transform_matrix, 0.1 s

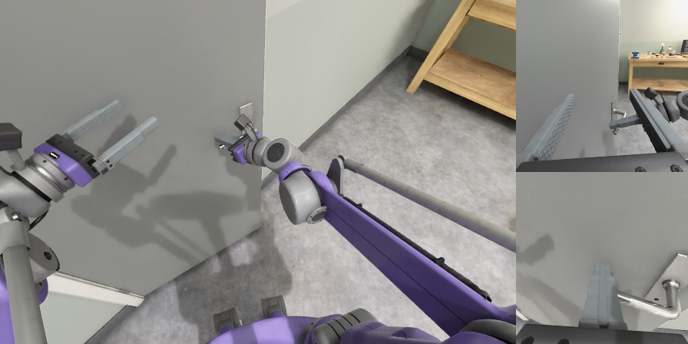R 477 -26 1047, 76 50 -42, 55 -84 0, 0. L 381 115 1252, 70 -71 -7, -71 -70 5, 80. Camera 26 -18 1550, 53 -14 -84, -25 -97 0
right matrix: 0.350 0.548 0.760 0.477 0.230 -0.837 0.497 -0.026 0.908 0.001 -0.419 1.047; gripper: 0.000
left matrix: 0.084 -0.709 0.700 0.381 -0.015 -0.703 -0.711 0.115 0.996 0.049 -0.070 1.252; gripper: 0.080

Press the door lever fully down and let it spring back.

right matrix: 0.351 0.548 0.760 0.485 0.231 -0.837 0.497 -0.026 0.908 0.001 -0.420 1.026
left matrix: 0.084 -0.709 0.700 0.381 -0.015 -0.703 -0.711 0.115 0.996 0.050 -0.070 1.252
